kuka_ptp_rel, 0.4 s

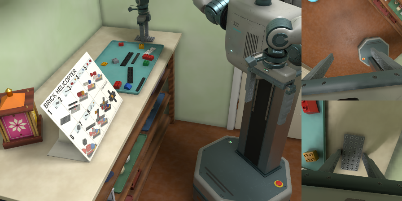R joints 158 64 107 79 10 36 -43, 144 -864 813, 0 0 -100, -74 -67 0, 74. L joints -7 127 20 132 125 -74 46, 380 356 1106, 0 0 -100, 0 -100 0, 128. Torso joints 663. Base. Camera 1078 884 1757, -38 -71 -60, -86 51 -5

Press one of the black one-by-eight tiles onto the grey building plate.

R: PTP_REL {A1 -6.73, A2 -6.71, A3 1.04, A4 5.81, A5 11.37, A6 0.77, A7 2.37}
L: PTP_REL {A1 -0.06, A2 -0.05, A3 -0.05, A4 -0.02, A5 -0.08, A6 0.03, A7 -0.03}
